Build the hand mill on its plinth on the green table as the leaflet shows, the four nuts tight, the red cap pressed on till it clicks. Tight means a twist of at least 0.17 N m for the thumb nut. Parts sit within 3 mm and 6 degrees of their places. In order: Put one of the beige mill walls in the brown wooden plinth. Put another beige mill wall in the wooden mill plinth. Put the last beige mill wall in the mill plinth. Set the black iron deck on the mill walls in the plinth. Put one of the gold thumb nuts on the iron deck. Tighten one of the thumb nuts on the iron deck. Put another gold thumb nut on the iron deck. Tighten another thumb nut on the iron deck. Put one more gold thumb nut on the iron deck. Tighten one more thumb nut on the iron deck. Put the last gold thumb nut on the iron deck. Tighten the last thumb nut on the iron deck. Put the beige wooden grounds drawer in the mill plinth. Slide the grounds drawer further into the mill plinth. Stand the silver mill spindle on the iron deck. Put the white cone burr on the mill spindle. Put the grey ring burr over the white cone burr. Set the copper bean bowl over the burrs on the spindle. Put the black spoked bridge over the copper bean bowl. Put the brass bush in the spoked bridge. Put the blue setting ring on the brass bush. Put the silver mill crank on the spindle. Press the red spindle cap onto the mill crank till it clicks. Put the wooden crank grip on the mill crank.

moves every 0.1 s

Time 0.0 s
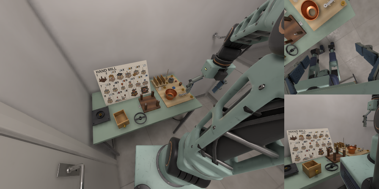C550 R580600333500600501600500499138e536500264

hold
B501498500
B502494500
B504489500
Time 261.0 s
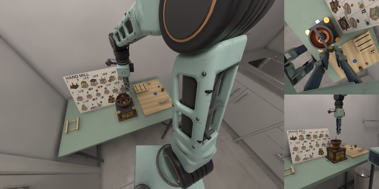C550 R474609352500600502496498600019e517505285

R476491471500505500500
R484501481500503500500
R492507490
R498507498
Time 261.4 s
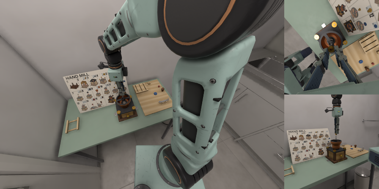C550 R468609345500600502500498600019e516504281

R499503500499500501500
hold
hold
R500501501
R500502501
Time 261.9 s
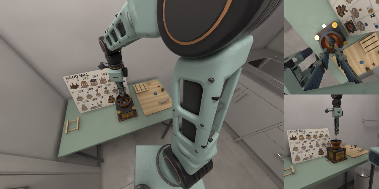C550 R468610345500600501500499600019e516504281

R500506501
R500509500
R500510500
R500509500
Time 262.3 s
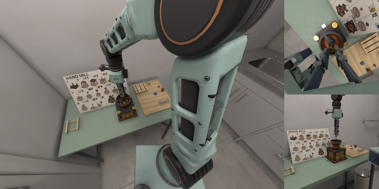C550 R468613345500600501500499600019e515505283

R500506500
hold
hold
hold
R500503500
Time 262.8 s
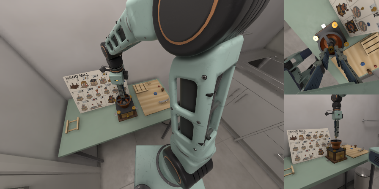C550 R468615345500600501500499600019e515505283

R500507500500500499500
R499510500
R499511500
R500510500
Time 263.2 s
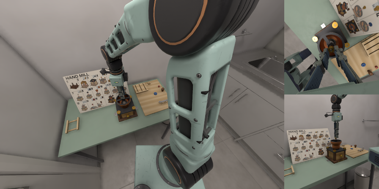C550 R468619345501600501500499600019e514506285

R500509500
R500505500
hold
R500500500
hold
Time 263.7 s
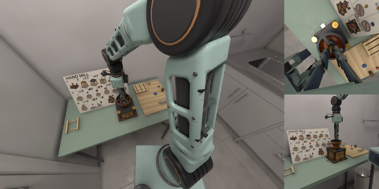C550 R468621345501600501500499600019e513507286

hold
R500503500
R500505500
hold
R500501500500500500515
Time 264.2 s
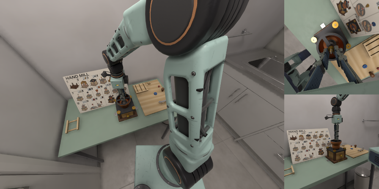C550 R468623345501600501500499600019e513507287

hold
hold
hold
R500499500
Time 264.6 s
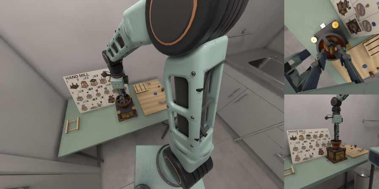C550 R468623345501600501500499600034e513507287

R500492500
R500483500
R502473502
R506469504
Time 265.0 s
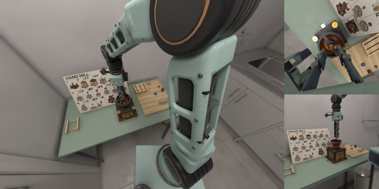C550 R468616346500600501500499600034e515506284

R516476512
R527489519500500500510
R535504526
R539515528
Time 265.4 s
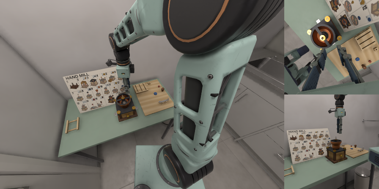C550 R476610351500600501500499600037e518505283

R540522529
R540526529
R538528528
R537530527
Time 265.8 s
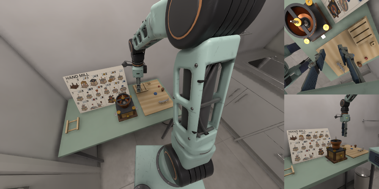C550 R496621365500600501500499600044e521508293

R536531526
R536533526
R535534526
R534535525
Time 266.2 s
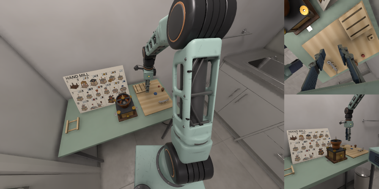C550 R511635376500600501500499600044e525515306

R533535525e508521529
R532536523500500500500e508523529
R530538522
R525536518
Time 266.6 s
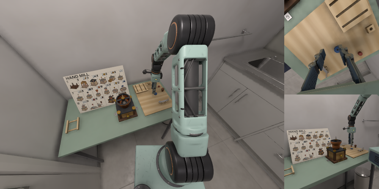C550 R525651386500600500500500600044e529526319

R517528512
R509519507
R503509503
R500503500
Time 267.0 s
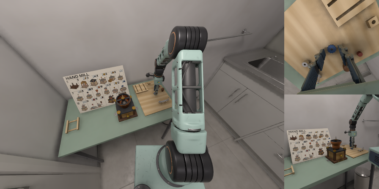C550 R530660390500600500500500600044e532532325

hold
hold
R500504501
R500508500
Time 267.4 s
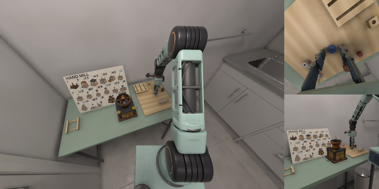C550 R530661390500600501500499600044e531532325

R500510500
R500509500
R500506500
hold
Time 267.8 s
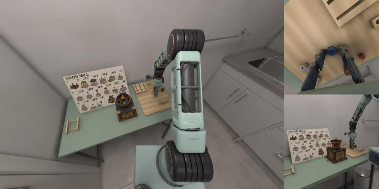C550 R530664390501600501500499600044e531534326

hold
R500499500501500500460
R500500500500500500460
R500500500500500500460
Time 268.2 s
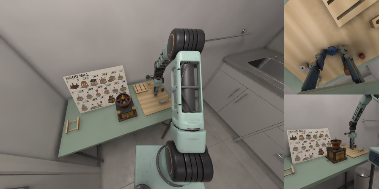C550 R530664390501600501500499600042e531534326

R500500501500500500462
hold
R500500500
hold
hold
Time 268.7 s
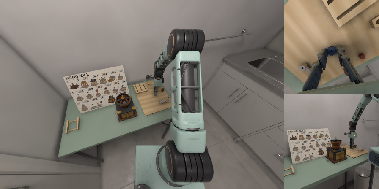C550 R530664390501600501500499600030e531534326

hold
R499491499
R496482497
R488471491
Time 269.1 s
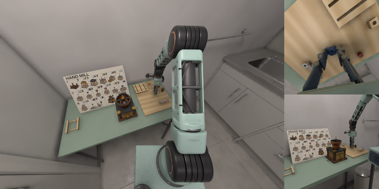C550 R530661389500600501500499600030e531532324

R479464485
R473460480
R469461477
R466463476
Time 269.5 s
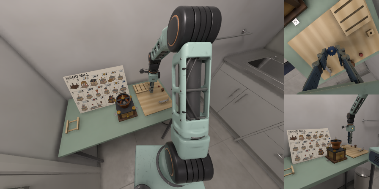C550 R517642380501600502500498600030e526520313

R465465475
R463466474
R462467473
R462469472
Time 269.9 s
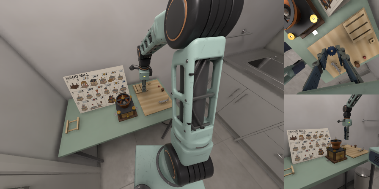C550 R501628369500600502500498600030e522511299

R462469473
R462471473
R460472472
R459475471
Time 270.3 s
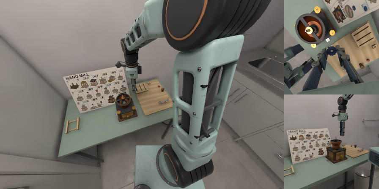C550 R484615357500600501500499600030e519506288

R459477471
R461484473
R466492477
R477503485
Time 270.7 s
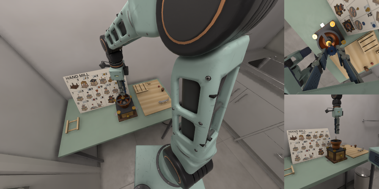C550 R468610346501600501500499600030e516505282

R488510491
R496509496
R499503499
hold
hold
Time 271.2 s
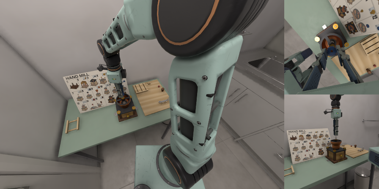C550 R466612345500600501500499600030e515505283

R500501501
R500503501
R500507501
R500509501
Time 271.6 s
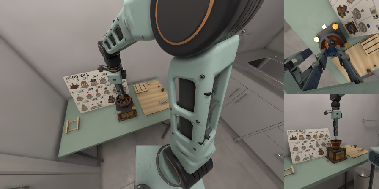C550 R466614345500600501500499600030e514506284

R500510501
R500509500
R500506499
R500502500
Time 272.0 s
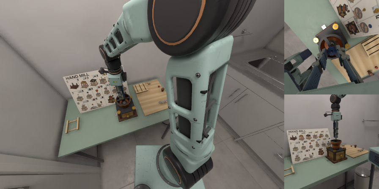C550 R466618345500600501500499600030e514506285

hold
hold
R500504500
R500507500
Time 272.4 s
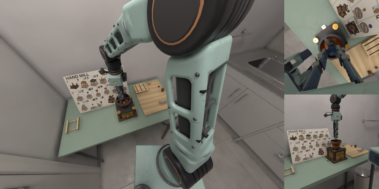C550 R466619345500600501500499600030e514506286

R500509500
R500508500
R500505500
R501502500501500500514
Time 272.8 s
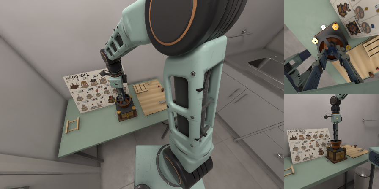C550 R466621345500600501500499600030e513507287

hold
R500500500500500500500
hold
R500499500
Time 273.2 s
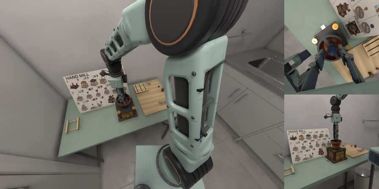C550 R466621346500600501500499600044e513507286

R500493500
R501486500
R508484502
R517488504
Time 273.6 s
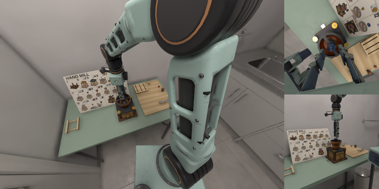C550 R469616346500600501500499600044e515506284

R530496508500499500500
R540505510500499500491
R547512511499499500500
R548516512499498500500
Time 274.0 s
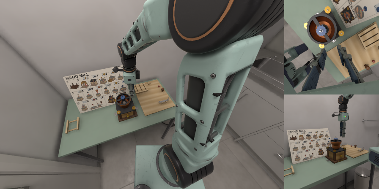C550 R486619350500600501499499600035e520504283

R547520513
R546522512500499499500
R545522511501498499500
R545523512e506504513
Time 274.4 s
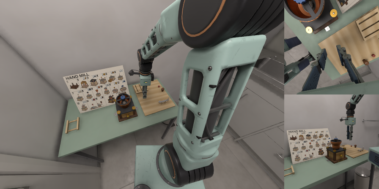C550 R506628355500600501496499600035e524505287

R544525512500499500500e506506517
R543526512500499500500
R543527512500499500500
R541528511500498499500
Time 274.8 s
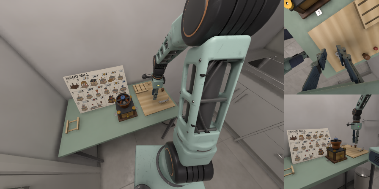C550 R524640360499600500494500600035e528509295

R537529511
R531528510
R522523507501500500500
R512517503
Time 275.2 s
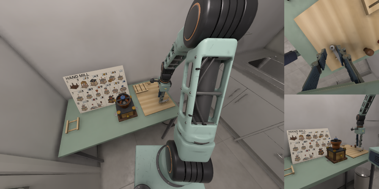C550 R536651363500600500493500600035e533515305

R504508501
hold
R500500500
hold
R500501500
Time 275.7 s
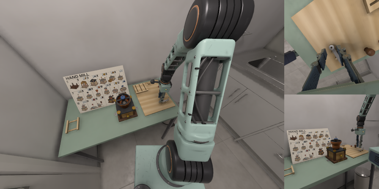C550 R537652363500600501493499600035e534515307

R500506500
R500511500500499500500
R500517499
R500519500
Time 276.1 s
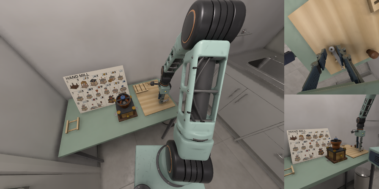C550 R537658363500600501492499600035e534518309

R500518500
R500514501
R500509499
R500503500
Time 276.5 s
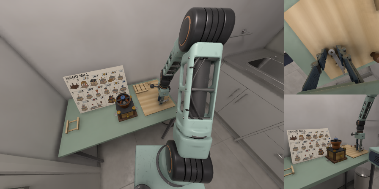C550 R537663363500600501492499600035e534521313

hold
R500500500500500500465
R500500500
hold
hold
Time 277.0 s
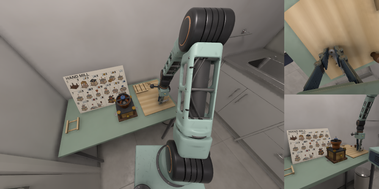C550 R537663363500600501492499600019e534521314

hold
hold
hold
hold
R498492499
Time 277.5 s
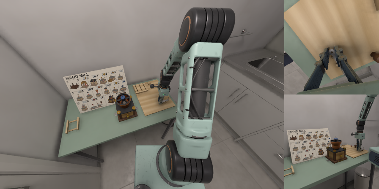C550 R537662363500600501492499600018e534521313

R495483498
R487473496
R478466494
R469463492
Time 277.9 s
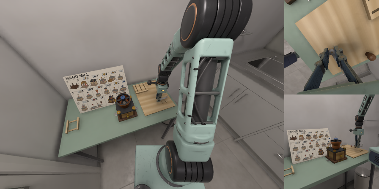C550 R530650361500600502492498600018e532515306

R464463490
R462465490
R461466490
R459467490
